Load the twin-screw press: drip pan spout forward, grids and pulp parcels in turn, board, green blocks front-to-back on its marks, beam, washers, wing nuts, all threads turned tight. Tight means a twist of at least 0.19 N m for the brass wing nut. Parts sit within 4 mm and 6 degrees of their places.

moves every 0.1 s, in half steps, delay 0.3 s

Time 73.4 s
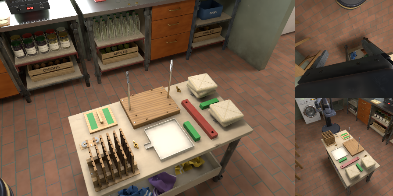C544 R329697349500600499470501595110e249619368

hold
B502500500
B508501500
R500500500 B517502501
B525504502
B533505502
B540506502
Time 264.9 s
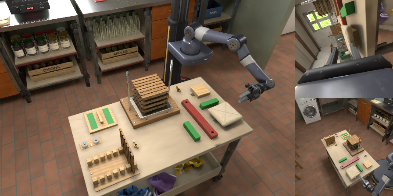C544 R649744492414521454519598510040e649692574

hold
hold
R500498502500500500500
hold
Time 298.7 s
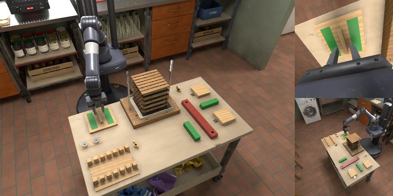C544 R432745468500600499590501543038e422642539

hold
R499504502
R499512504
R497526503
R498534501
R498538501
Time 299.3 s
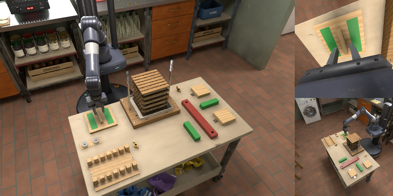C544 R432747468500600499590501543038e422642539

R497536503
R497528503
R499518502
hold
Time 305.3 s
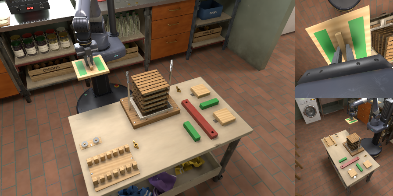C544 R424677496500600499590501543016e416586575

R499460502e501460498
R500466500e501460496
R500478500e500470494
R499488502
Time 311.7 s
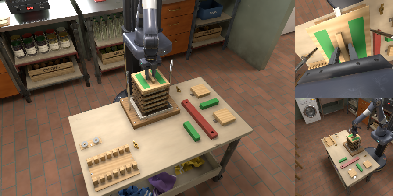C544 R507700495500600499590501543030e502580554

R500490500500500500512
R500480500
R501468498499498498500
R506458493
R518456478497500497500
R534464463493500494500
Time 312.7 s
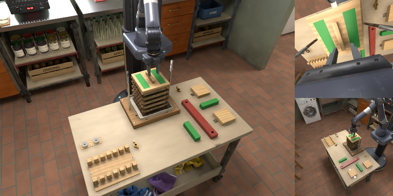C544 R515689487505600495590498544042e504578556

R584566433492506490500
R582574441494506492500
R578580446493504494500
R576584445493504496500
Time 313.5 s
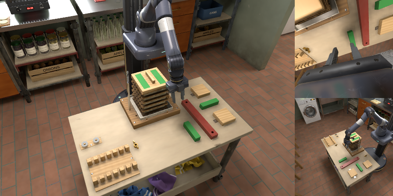C544 R550717459515598485591492540042e521605530

R560580460487496503500
R547572469487496501500
R532560479491498502500
R517546490
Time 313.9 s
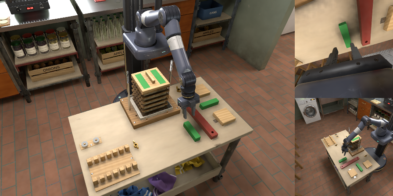C544 R566736449514596476590497543042e531624522

R505530497
R500516500498500499500
hold
hold
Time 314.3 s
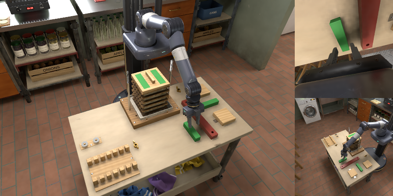C544 R571746445514595473590500544042e535635520

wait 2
R496506501498500499512
R494514500
R494526500
R496534499
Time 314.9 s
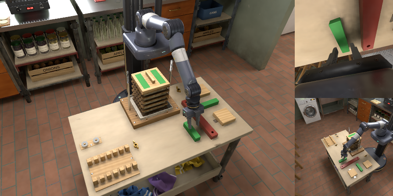C544 R571748445514595472590500544047e535636520

R498538499
R498534499
R498528501
R498518501
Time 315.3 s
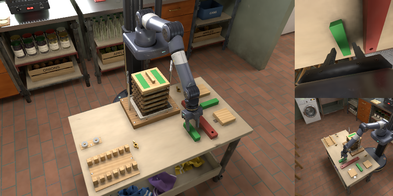C544 R570754445514595472590500544054e535642519

R499508502
hold
hold
hold
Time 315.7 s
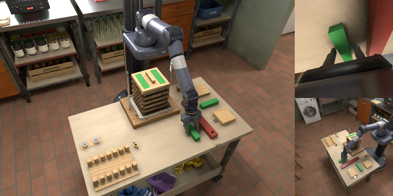C544 R570760445514595471590500544054e536646518

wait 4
R499496502500500500460
R499496502500500500460
R498498499500500500460
R498500499500500500460
R498498501500500500466
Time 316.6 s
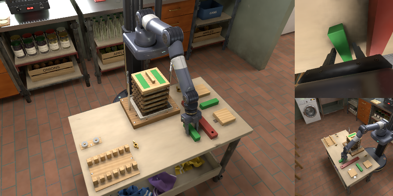C544 R570759445514595471590500544047e536645518

hold
hold
hold
R500494500
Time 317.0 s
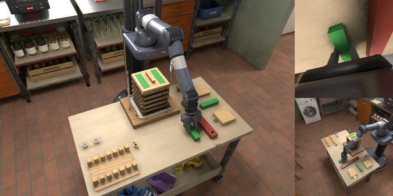C544 R570759445514595471590500544034e536645518

R498488499
R498476499
R496464499
R488446497501500498500
R479430494499502496500
R467416491500504494500
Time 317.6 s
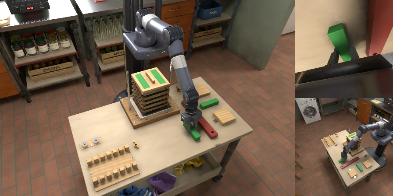C544 R570756445514595471590500544034e535642518

R457406491500504492500
R448398493499504489500
R441394497496504491500
R436396500494504492500
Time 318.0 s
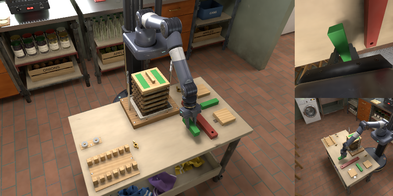C544 R565740443517594471591497542034e529627520

R433396503494504492500
R432400509493504494500
R431404513493504496500
R425406520490506497500
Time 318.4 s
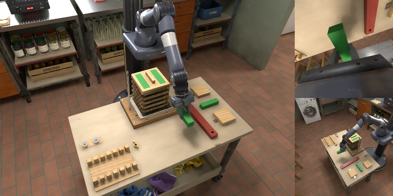C544 R551718442522592467591492540034e518608527

R420414529492504500500
R415424540494504500500
R415438548497502503500
R414456562498500506500
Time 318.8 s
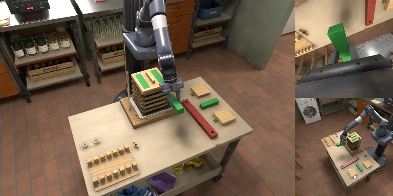C544 R535697446524589460593492537034e508592538

R414474575502498509500
R420490585506498510500
R424502594510496511500
R436512595512494509500
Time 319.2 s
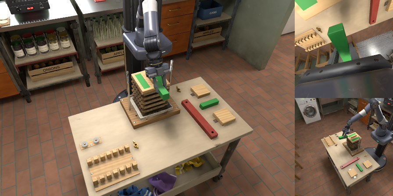C544 R516685457521588458593496536034e500581552

R447518594514492510500
R461522579513492507500
R474524559509494506500
R487524536505498503500
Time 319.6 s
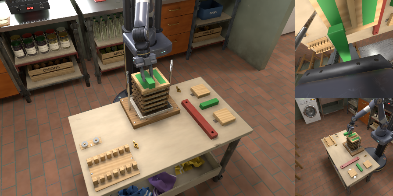C544 R501686477516592465592499540034e495575563

R493522519504500501500
R496518507
R499512502
hold
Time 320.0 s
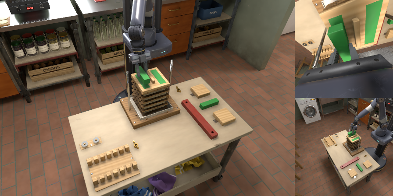C544 R496691488513595470590500543034e494575564

hold
hold
R500502500
R500506500499498502500
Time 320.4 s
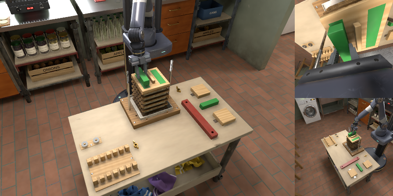C544 R496693489513595471590500543034e494575563

R502512501
R502516501
R500514500
R500508500
R499504502
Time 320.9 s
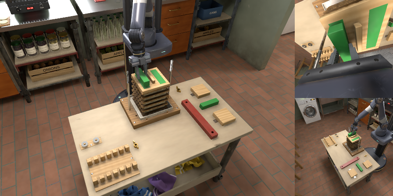C544 R496696489513595471590501543034e494576561

hold
hold
R499500502500500500514
hold
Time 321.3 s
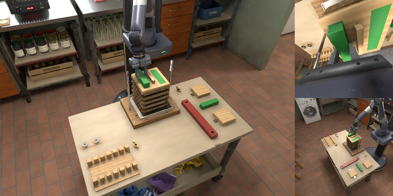C544 R496697489513595471590501543034e494577560

hold
R500500500
hold
hold
hold
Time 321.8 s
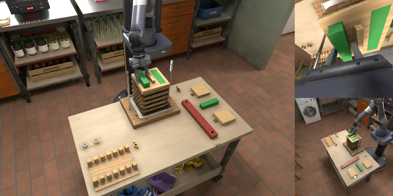C544 R496697489513595471590501543048e494577560

R500492500500500500507
R501482498
R502470499498498499500
R507460498
R522456495500492500500
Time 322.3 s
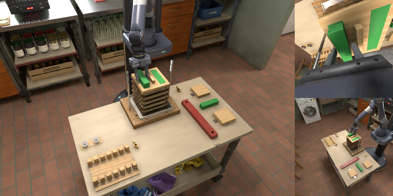C544 R496696488513595471590501543055e494576561

R540458488502484501500
R563472481501476502500
R582490480501470502500
R598510480503464505500
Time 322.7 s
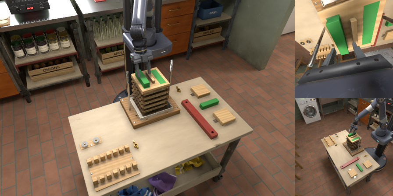C544 R501687487515595472587501549055e496574566

R606528480505458505500
R609542487507458506500
R609550493508458508500
R604556498508458508500
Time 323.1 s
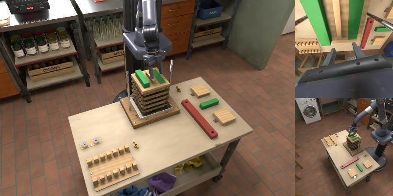C544 R522688482517596479571503571055e503577559

R601560501506458508500
R599562509504458507500
R598564513504458509500
R596566519504458509500
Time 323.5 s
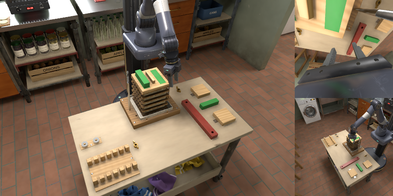C544 R546701481516598490544502590055e516586547

R595566523504460509500
R594564527502460509500
R593564532500460506500
R591562538500460506500
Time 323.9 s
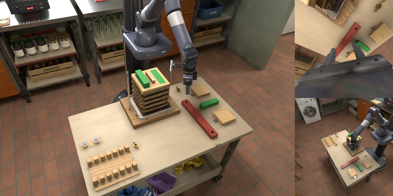C544 R568716485510600498514501599055e532599540

R587560539500462506500
R588560542498462506500
R582558542497464505500
R569556538497470503500
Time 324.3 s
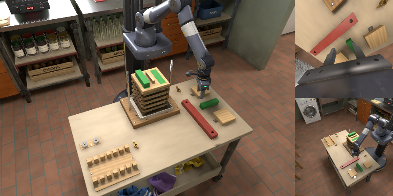C544 R588730493504600501483500599055e548612539

R552552532498476501500
R532542521500486500500
R518532511500492500500
R507520506
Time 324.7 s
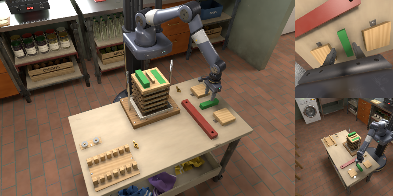C544 R604743501500600499460501592055e560624542

R499510502
R498504499
hold
R498498501
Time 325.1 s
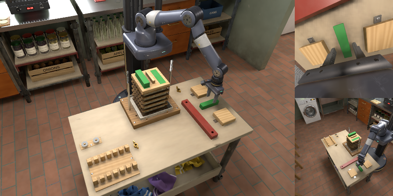C544 R607748503500600499457500590055e562629542

hold
hold
R498504499
R496512501
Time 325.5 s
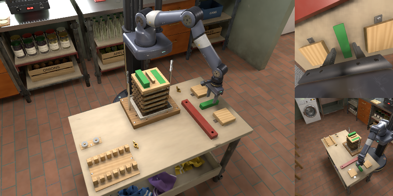C544 R607749503500600499457501590055e562629542

R496524501
R496532501
R498534501
R498534501
R498526501
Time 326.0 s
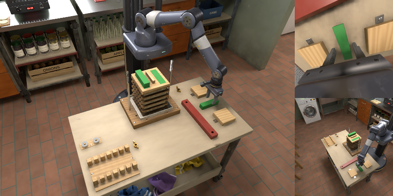C544 R607754503500600499457500590055e563633541

R496516501
R498504501
R498500501
hold
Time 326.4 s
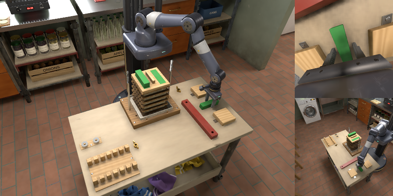C544 R606760503500600499457500590055e564638540

hold
R498498499501500498460
R498498501501500498460
R498498501500500500460
R498498501500500500460
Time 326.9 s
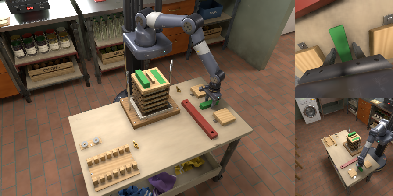C544 R606760503500600500457501590050e564638540

R498498499500500500464
hold
hold
hold
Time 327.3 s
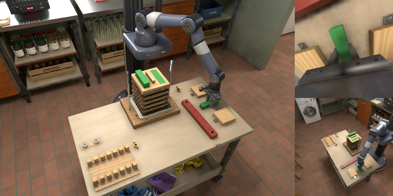C544 R606760503500600500457500590034e564638540

R498494501
R498488499
R499476498
R493466494500504500500
R483452485501512498500
R471442476502520499500
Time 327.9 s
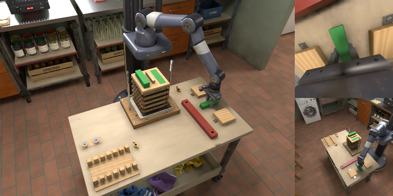C544 R606759502500600500457500590034e564636540

R455432466506530502500
R442426460508536502500
R434418460510538503500
R426410466510538503500
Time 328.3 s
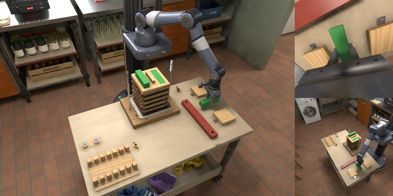C544 R602748498501600501468499595034e558627539

R429404471508534500500
R432398476505532497500
R437398482500532492500
R436398485497532489500
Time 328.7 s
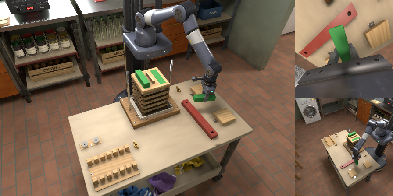C544 R587730490501600507496493600034e546614536

R433400489493534486500
R427408494490538483500
R416418499488542482500
R406430505488546484500
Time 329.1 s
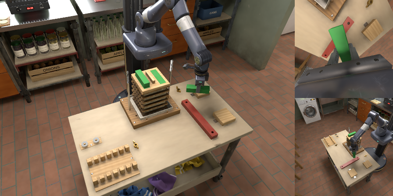C544 R571705485511599504524493597034e531596542

R399450513490550489500
R395468522498550493500
R394484533504550501500
R397494539511548507500
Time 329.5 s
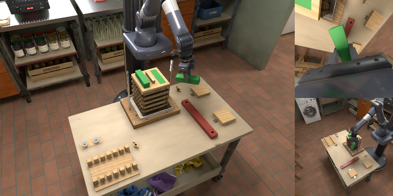C544 R554691485522597491551496586034e515581555

R408500544517542515500
R421504543520536520500
R439510536517528521500
R456516526514520518500
